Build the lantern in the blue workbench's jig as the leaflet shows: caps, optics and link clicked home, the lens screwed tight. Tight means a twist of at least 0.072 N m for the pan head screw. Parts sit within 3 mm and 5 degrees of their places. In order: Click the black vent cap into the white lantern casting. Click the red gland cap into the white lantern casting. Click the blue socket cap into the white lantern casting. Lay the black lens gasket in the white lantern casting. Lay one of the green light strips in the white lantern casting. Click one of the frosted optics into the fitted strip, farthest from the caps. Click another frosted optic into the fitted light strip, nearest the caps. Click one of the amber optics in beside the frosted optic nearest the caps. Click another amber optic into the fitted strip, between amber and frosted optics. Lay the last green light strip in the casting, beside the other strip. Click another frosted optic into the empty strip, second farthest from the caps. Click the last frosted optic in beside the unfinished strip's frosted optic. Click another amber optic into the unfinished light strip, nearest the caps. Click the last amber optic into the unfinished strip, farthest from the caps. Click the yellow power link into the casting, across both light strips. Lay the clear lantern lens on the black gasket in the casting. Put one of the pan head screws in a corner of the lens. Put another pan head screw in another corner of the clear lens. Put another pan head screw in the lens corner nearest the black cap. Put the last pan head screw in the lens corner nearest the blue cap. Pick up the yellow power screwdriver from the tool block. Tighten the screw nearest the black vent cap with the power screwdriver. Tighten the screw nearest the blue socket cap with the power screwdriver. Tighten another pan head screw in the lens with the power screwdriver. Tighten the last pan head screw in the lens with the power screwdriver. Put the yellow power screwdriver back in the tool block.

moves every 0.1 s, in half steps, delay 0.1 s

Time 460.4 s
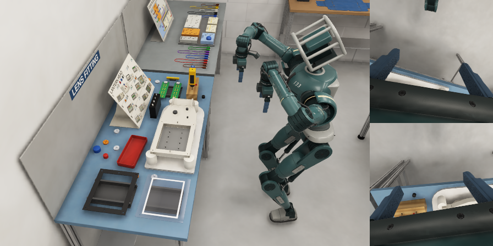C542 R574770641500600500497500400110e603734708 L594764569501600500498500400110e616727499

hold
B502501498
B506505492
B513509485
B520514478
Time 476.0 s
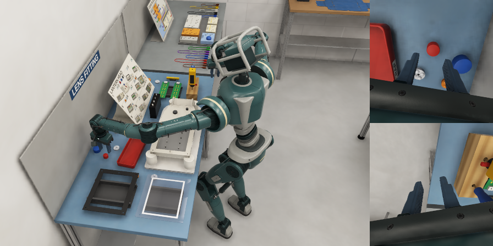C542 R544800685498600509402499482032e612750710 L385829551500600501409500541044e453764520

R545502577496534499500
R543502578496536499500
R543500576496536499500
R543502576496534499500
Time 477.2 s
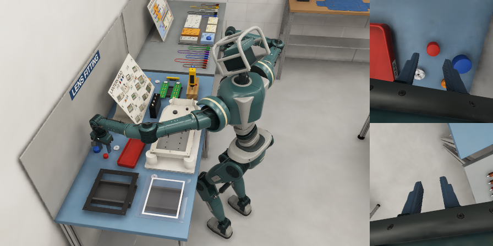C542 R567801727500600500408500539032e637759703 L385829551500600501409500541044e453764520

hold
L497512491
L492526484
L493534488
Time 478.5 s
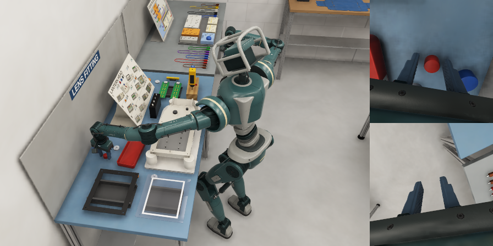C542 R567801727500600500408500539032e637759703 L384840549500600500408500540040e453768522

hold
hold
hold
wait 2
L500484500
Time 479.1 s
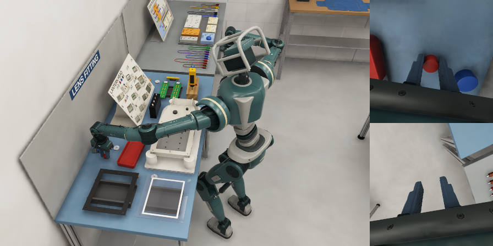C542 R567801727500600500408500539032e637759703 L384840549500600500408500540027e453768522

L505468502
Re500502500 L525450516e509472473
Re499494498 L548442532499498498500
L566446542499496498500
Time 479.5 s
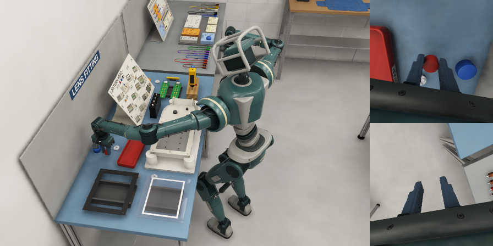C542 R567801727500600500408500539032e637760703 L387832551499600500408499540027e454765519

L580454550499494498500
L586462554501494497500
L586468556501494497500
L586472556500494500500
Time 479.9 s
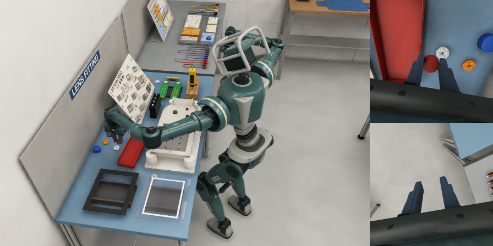C542 R567801727500600500408500539032e637759702 L405822562500600500407500536027e458761510

L587474558499494498500
L587476558499494498500e501488502
L587478558499494498500
L589478557499494498500
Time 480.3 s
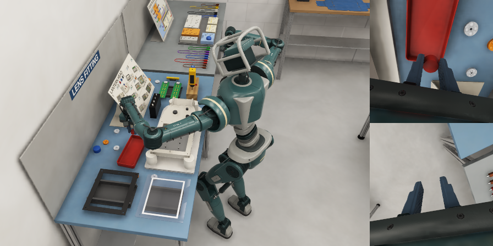C542 R567801727500600500408500539032e637759702 L424816575499600499405499531027e459760508

L590480559499494498500
L587482558502494499500
L590484559501494497500
L587486558499494498500e480478545
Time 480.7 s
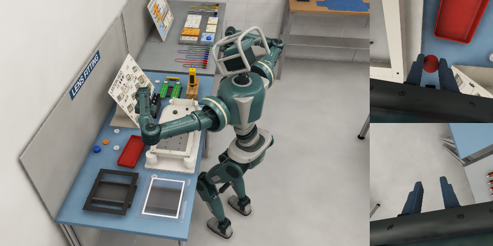C542 R567801727500600500408500539032e637759702 L444811588499600500404499526027e457758512

L587486558500494500500
L587486558500494500500
L590488559499494498500
L587490558499494498500
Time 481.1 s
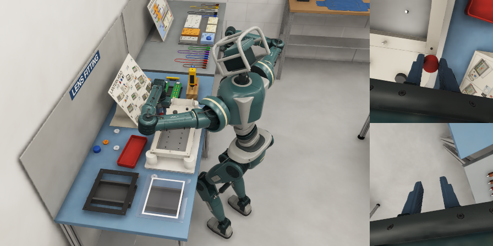C542 R567801727500600500408500539032e637759702 L464808601499600499402499522027e453754524

L587490558502494499500
L587494558502494499500e494474589
L590498559500494500500
L584502556500494500500
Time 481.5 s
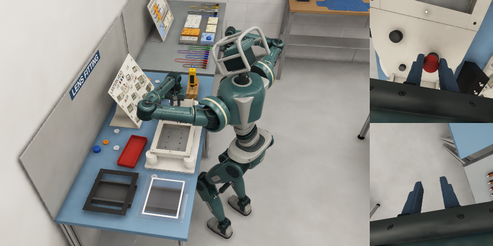C542 R567801727500600500408500539032e637759702 L483807614499600499402499517027e450749544

L574510550
L548524533501498497500
L523532515
L506522504
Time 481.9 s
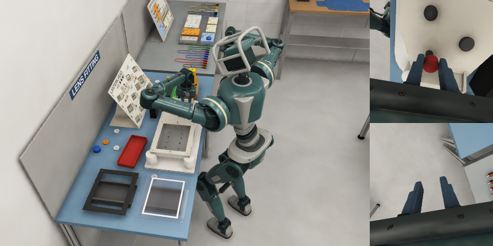C542 R567801727500600500408500539032e637759702 L497810623500600499401500515027e451747563

hold
hold
L498506494
L499510492
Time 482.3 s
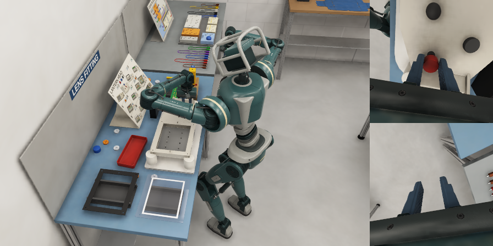C542 R567801727500600500408500539032e637759702 L498812623500600500401500515027e451749564

L500508494
hold
L500504500
L500508500
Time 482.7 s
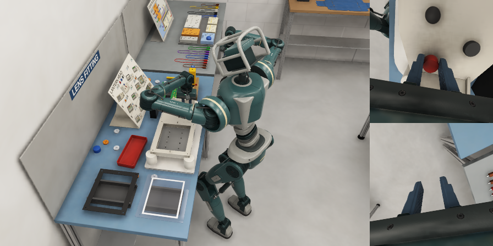C542 R567801727500600500408500539032e637759702 L498814622500600500401500515027e451750563

L500512500
L499516503
L499516503
L499518503
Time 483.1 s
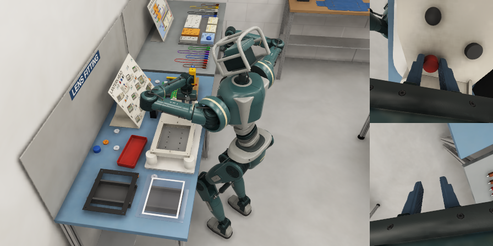C542 R567801727500600500408500539032e637759702 L498816622500600499401500515027e451751563

R499502503 L499520503
hold
hold
hold
L499510503
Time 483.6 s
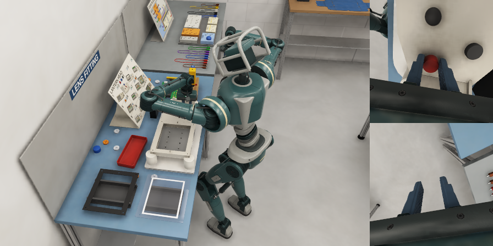C542 R568801727500600500408500539032e637759702 L498816622500600500401500515027e451751563

L500504500e503494503
L500500500
L500498500
hold
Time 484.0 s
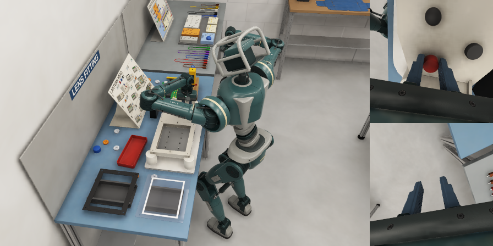C542 R567801727500600500408500539032e637759702 L498816622500600500401500515027e451750563

hold
L500500500
L500502500500500500514
L500502500500500500510
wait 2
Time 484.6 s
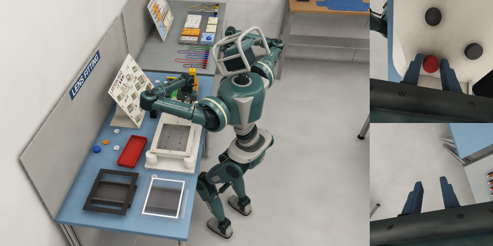C542 R567801727500600500408500539032e637759702 L498816622500600500401500515036e451750563

hold
hold
L500484500
L495468498500500500521
L469460486498504501500
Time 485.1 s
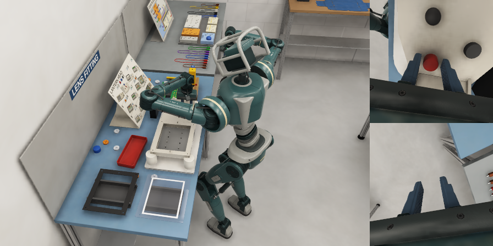C542 R567801727500600500408500539032e637759702 L498814622500600500401500515037e451750563

L440460471496510499500
L420472461494516500500
L409486455491522503500
L404496454489524504500e499504432
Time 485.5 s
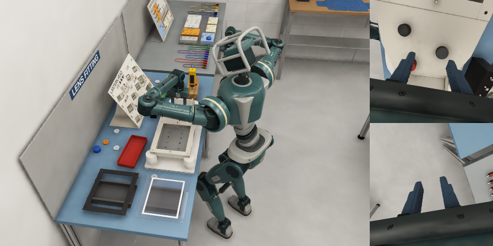C542 R567801727500600500408500539032e637759702 L483806615499600496403500524058e450748551

L403502455489526504500
L403506455491526503500
L404510454491524503500
L402510453489524506500
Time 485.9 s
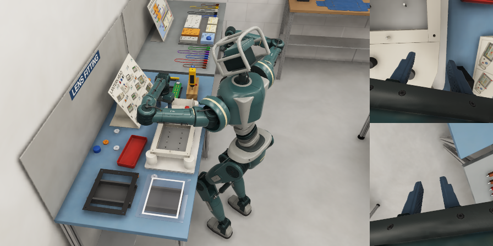C542 R567801727500600500408500539032e637759702 L462807605496599489409501542058e450750537

L402512453490524508500e507506461
L403514455492524507500e508504463
L403514457492524507500
L403514457492524507500
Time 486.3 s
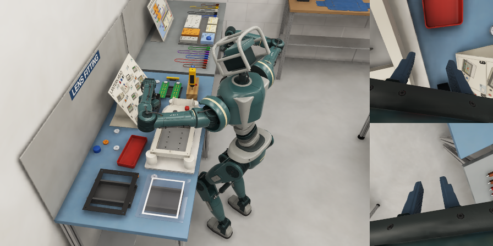C542 R567801727500600500408500539032e637759702 L440810594489598484419500558058e452753528

L401516457493526509500
L401516457493526509500
L403516457493524509500
L402518459495524508500e503504490
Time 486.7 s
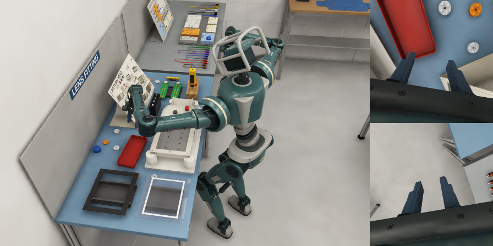C542 R567801727500600500408500539032e637759702 L418813584480596481431500573058e453756523

L402520459495526508500e502504493
L402520459495526510500e501508496
L400522460496524512500e500506500
L403522461496524512500
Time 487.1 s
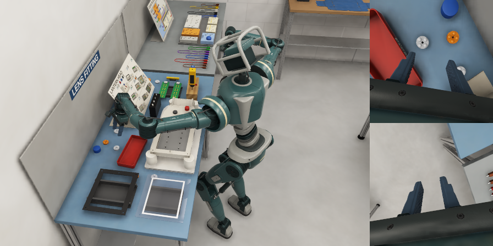C542 R567801727500600500408500539032e637758702 L396818574471594481446501584058e453757521

L403520461496524512500
L405524462497522510500
L414528468496518508500
L442532481498510507500
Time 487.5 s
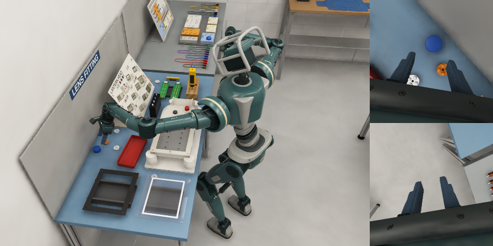C542 R567801727500600500408500539032e637759702 L375823565463591484461501592058e452760523

L471534491
L489522500
hold
hold
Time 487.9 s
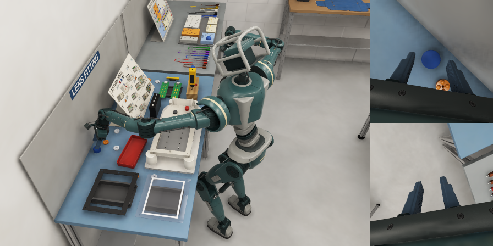C542 R567801727500600500408500539032e637759702 L369829562460590484464500593058e451763527

hold
hold
L492512496498500505500
L486526490495500510500
L489534493496500508500
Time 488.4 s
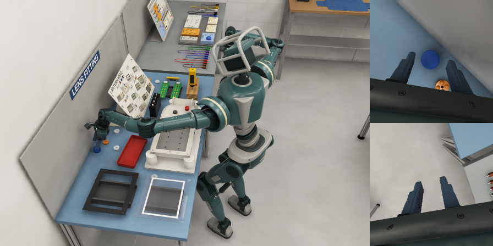C542 R567801727500600500408500539032e637759702 L369830562458590484464500593058e451763527

L495534498
L498530501
L500528500
L501516502
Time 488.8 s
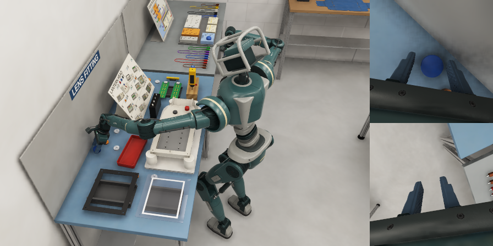C542 R567801727500600500408500539032e637759702 L367837561456588482464501593058e451766529

hold
hold
L500500500500500500460
L499500498500500500460
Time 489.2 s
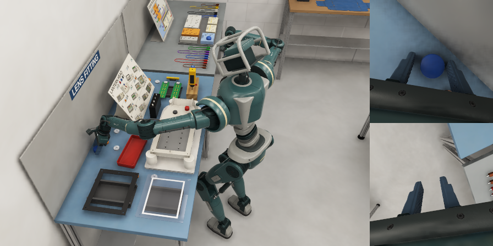C542 R567801727500600500408500539032e637759702 L367839561455588483464500593058e450767529

L499500498500500500460
L500500500500500500460
L500500500500500500490
L500500500500500500490
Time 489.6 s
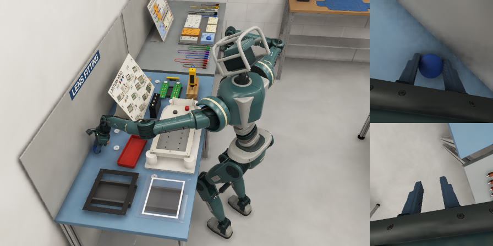C542 R567801727500600500408500539032e637759702 L367839561455588483464500593040e450767529

L500500500500500500490
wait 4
L500484500
L505468502e501478491
L531456514
L559452527
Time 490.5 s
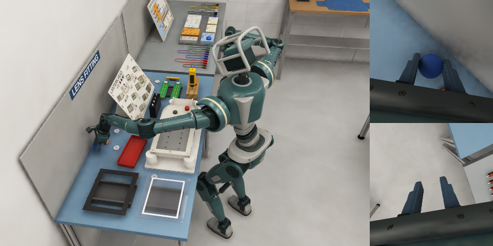C542 R567801727500600500408500539032e637759702 L368834562455588483464500593040e451765528

L579456535
L587462541
L590466544
L593470545
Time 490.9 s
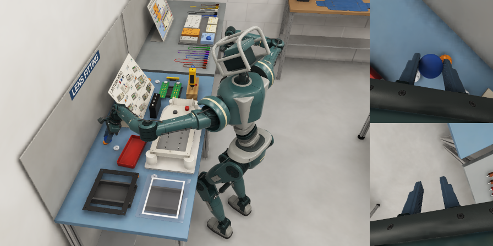C542 R567801727500600500408500539032e637759702 L386825570455588483464500593040e453760520

L593472545
L592474543e499486504
L593474545e497484510
L593476545e495488515
